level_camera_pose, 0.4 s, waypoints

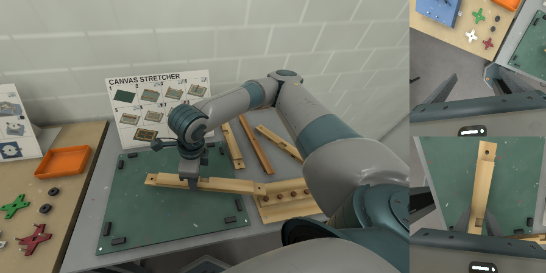R -32 496 269, 1 100 0, 10 -1 100, 39. L -513 262 -3, 1 100 0, 75 0 66, 128. Base. Head -25 46. Camera 564, 0 72 69, 100 0 0
R492624317501600500510499600039 L372566249501600500575500566128 B500500500 E500500

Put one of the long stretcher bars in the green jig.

R474624296501600500488500599029
